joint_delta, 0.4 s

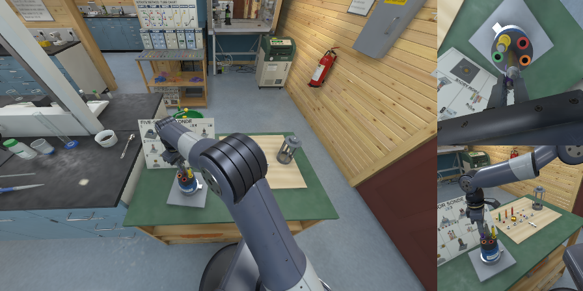R joints -73 51 55 0 74 161, 233 553 208, 0 -1 -100, -100 -3 0, 13. Torso joints 551. Base. Head 33 49. Camera 6 198 774, 56 36 -75, 54 -84 0

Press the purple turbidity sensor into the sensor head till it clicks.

R499497501498503501487 B500500500 E499500
